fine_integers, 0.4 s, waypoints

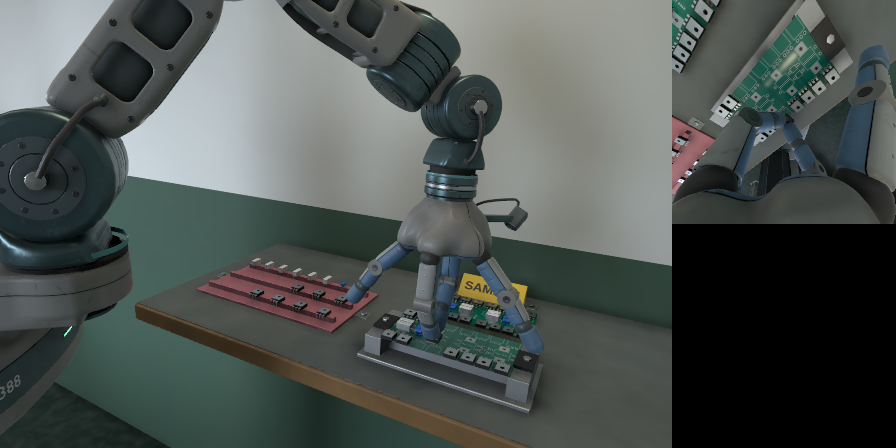R 616 102 69, -4 -5 -100, -56 -83 7, 2, tips 0 -10 157, 115 0 145, 0 11 157, -114 0 146. Base. Camera 455 -417 341, 6 96 -27, 100 -6 3
61586,10190,6913,29436,-8985,-366,188,0,-992,15745,11544,0,14536,0,1097,15728,-11436,0,14552,0,0,0

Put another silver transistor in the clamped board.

61630,10205,6692,29460,-8910,-292,0,0,-716,15611,11535,0,14544,0,752,15560,-11443,0,14545,28,0,2
